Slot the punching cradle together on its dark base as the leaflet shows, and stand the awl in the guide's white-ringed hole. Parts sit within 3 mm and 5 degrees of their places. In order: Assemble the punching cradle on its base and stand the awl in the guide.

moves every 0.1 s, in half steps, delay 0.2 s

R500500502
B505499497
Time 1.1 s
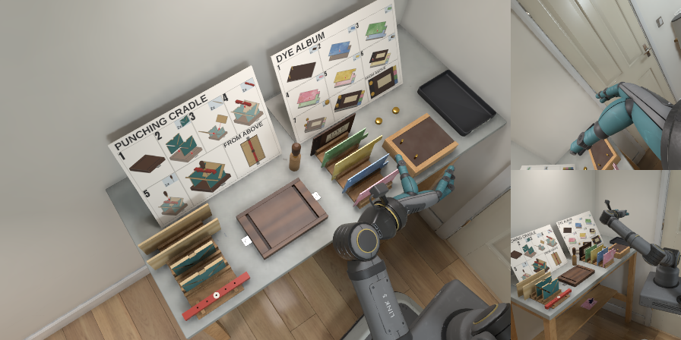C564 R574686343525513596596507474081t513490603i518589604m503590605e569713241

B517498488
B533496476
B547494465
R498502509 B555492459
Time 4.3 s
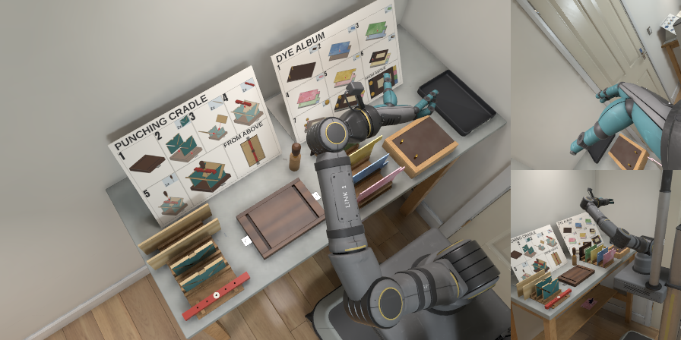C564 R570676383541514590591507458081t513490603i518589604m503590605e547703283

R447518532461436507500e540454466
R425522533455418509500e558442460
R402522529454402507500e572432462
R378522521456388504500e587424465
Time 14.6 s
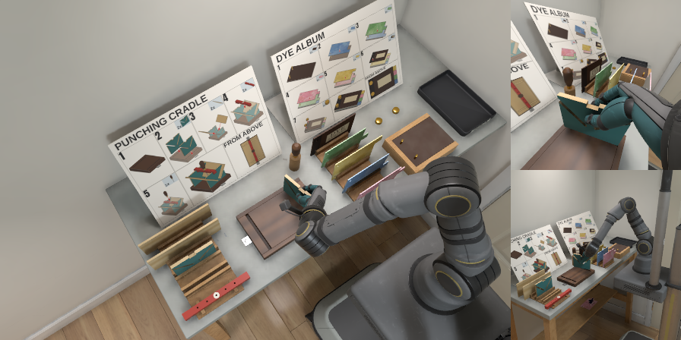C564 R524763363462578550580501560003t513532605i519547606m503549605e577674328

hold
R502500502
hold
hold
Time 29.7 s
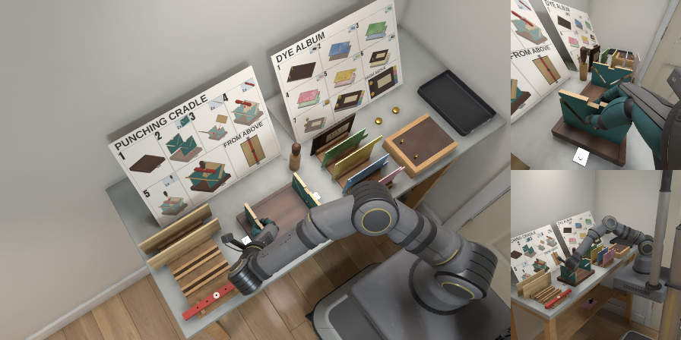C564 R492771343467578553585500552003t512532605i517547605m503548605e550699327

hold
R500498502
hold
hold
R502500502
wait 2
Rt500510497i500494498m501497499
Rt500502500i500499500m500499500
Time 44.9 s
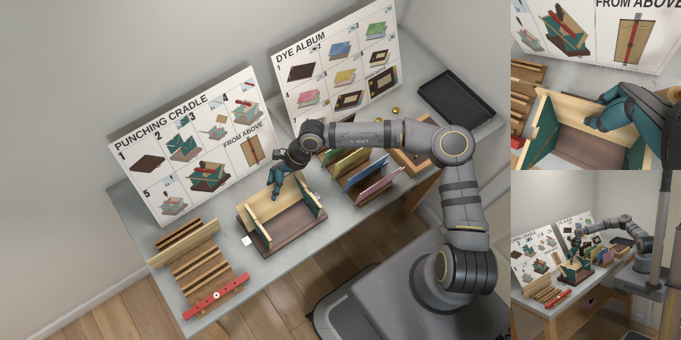C564 R502770364474556421465571561006t513528605i518547606m504547605e601712367

Rt500495500
hold
hold
Rm499501500
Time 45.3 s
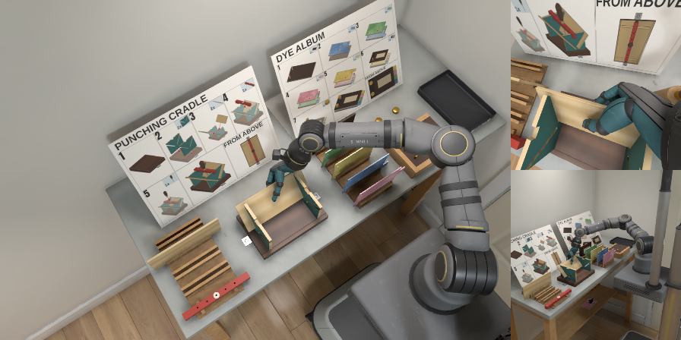C564 R502769364474556421465571561019t513523605i518555606m504555605e601712367

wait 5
R496490509
R486472523
R475450539
R467432553
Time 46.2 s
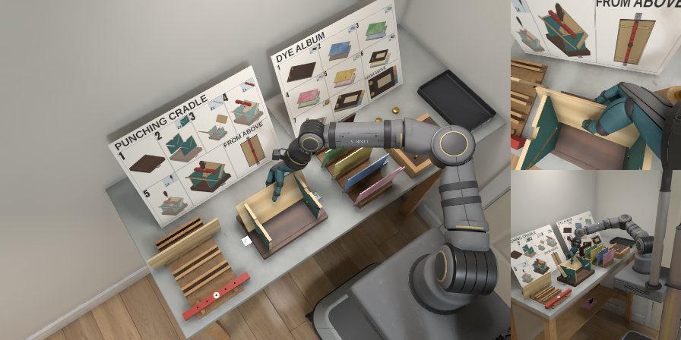C564 R502769364474556421465571562020t513523605i518555606m503556605e600712367

R462416544504500501500
R455404519509500506500
R439416479519498513500e466458480
R415454441530498521500e465454476
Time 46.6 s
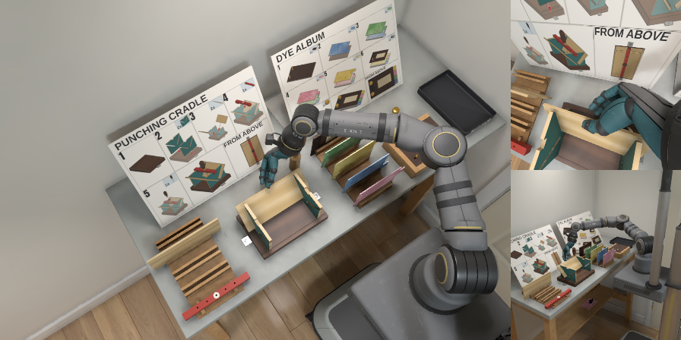C564 R496758372474556422465570562020t513523605i518555606m503556605e593710365

R394492414542498527500
R381516399547498532500
R376524393549496533500
R373526392550496535500
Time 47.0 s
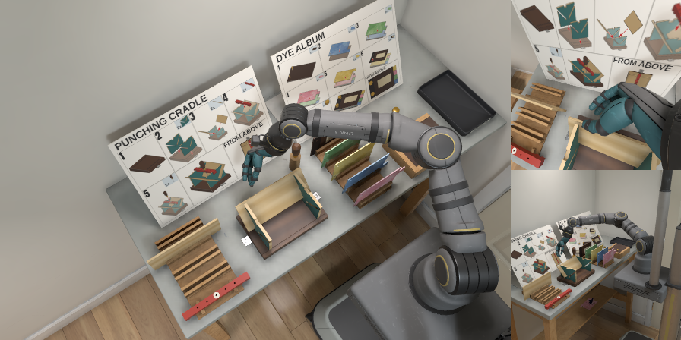C564 R482751363468566432458554572020t513523605i518555606m503556605e587703361

R376528393550496535500
R380526395547496534500
R396522406542496531500
R416516422533498524500
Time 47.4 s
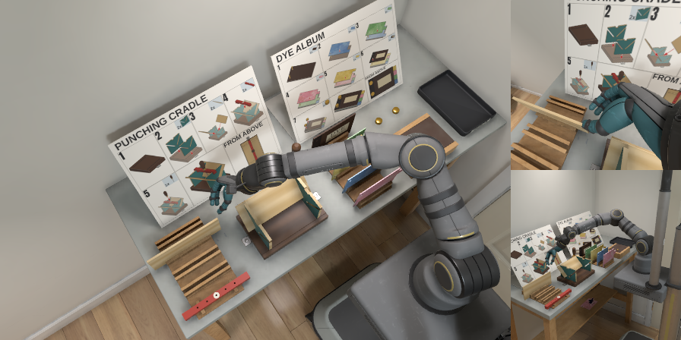C564 R461756347456575451449524582020t513523605i518556606m503556605e571696350

R443510448524498518500
R468504471
R488502490
hold
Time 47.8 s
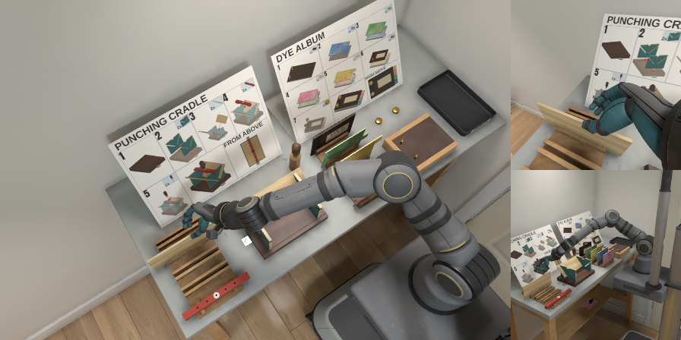C564 R448759335447577464445502584020t513523605i518556606m503556605e561696340

hold
hold
hold
hold
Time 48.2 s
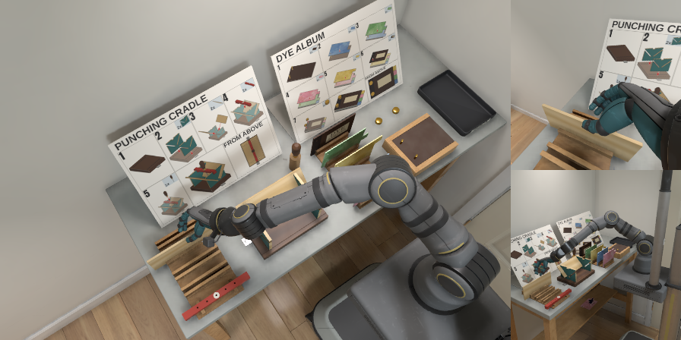C564 R447759334446577465445500584020t513523605i518556606m503556605e560696340

R503498504
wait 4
R498516498
R493536495
R489554494
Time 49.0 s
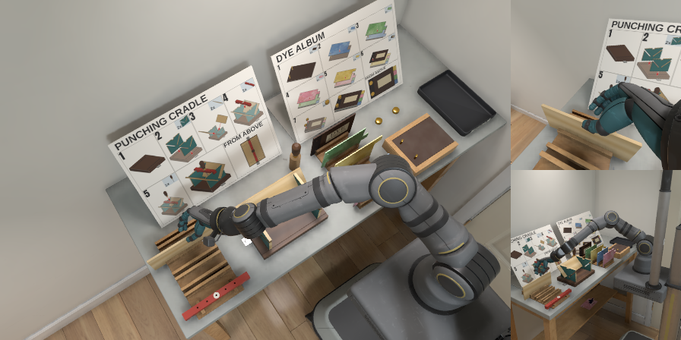C564 R447759334446577465445500584020t513523605i518556606m503556605e560696340

R488562492500500502500
R488560492
R491552494
R493534497
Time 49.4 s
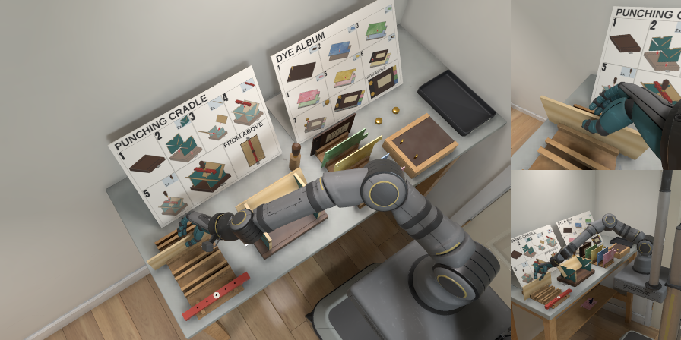C564 R444769333446577465445500584020t513523605i518556606m503556605e556701340

R498518498
hold
hold
hold
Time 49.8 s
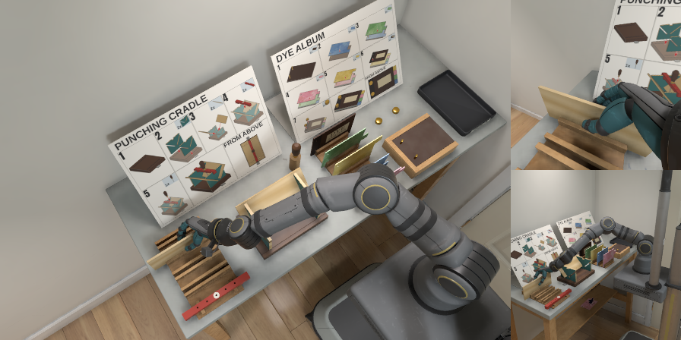C564 R443773332446576465445500584020t513523605i518556606m503556605e554704340

Rt500503500i500496500m500497500
Rt500506500i500494500m500495500
Ri500494500m500495500
Rt500505500i500494500m500495500
Rt500505500i500494500m500494500
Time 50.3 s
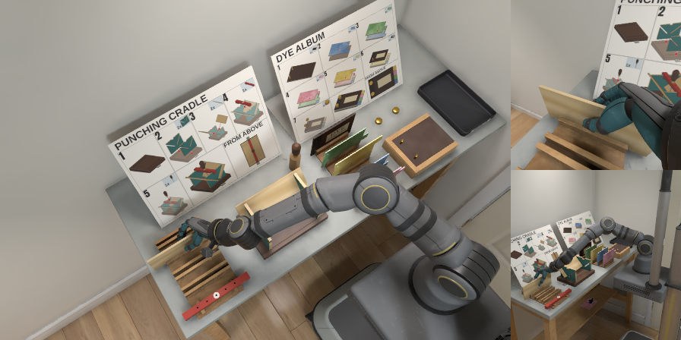C564 R443773332446576465445500584012t513527605i518551606m503552605e554704340

Rt500505500i500494500
Rt500505500i500494500m500494500
Rt500502499i500497499m500498499
Rt500507497i499494497
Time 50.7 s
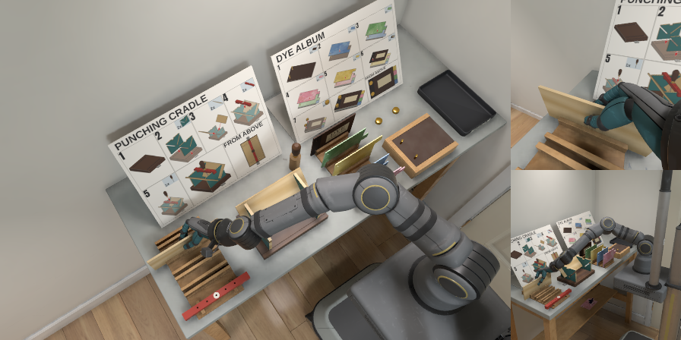C564 R443773332446576465445500584003t513530605i518546607m503547606e554704340

Rt501513495i499492496m501497497
Rt501517494i499492496
Rt502517494i499493497
Ri499494497m500498500
Rt502516495i499493497
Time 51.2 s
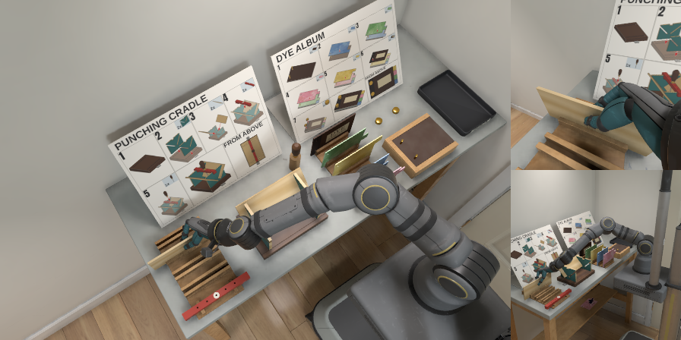C564 R443773332446576465445500584001t513530605i518543606m504545605e554704340

Ri500493497
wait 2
R502468502
R502436502
R502394502e525450493
R505370503
R521360514507500505500
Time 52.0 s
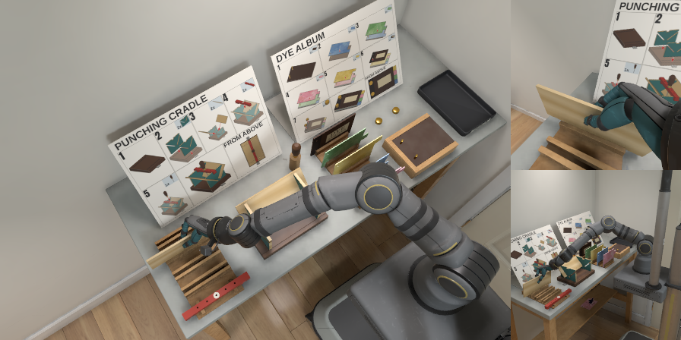C564 R443766332446576465445500584002t513530605i518543606m504545605e556700339

R544366528514500510500
R579396552526500517500
R610432573537502523500e606418500
R631466587544500526500e618440520
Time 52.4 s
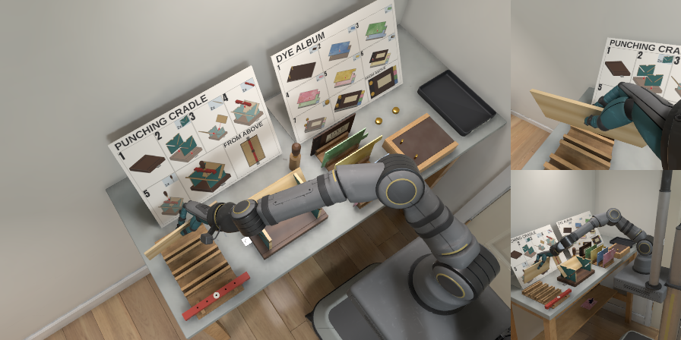C564 R449744336442576470446491584002t512530605i518542605m504546605e566688338

R640484591546500528500t503516494i499494497m500497498e622466540
R642488591546498530500
R641488589547498532500
R639486589547498534500
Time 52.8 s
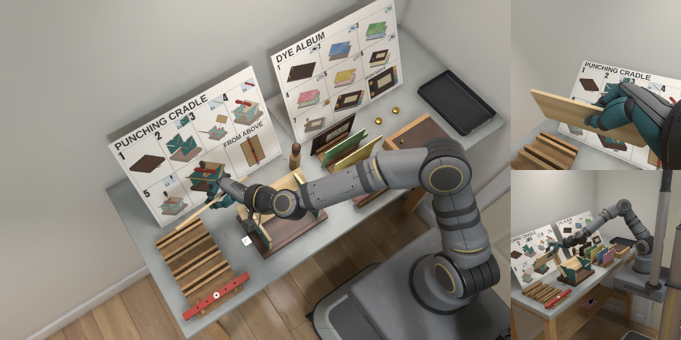C564 R470739352431572490450463578001t512530605i518542606m504546605e585679342

R633488587545498532500e618526545
R614488572538498527500e603532537
R588492555531498523500e583530527
R555494534t504516494i499494497
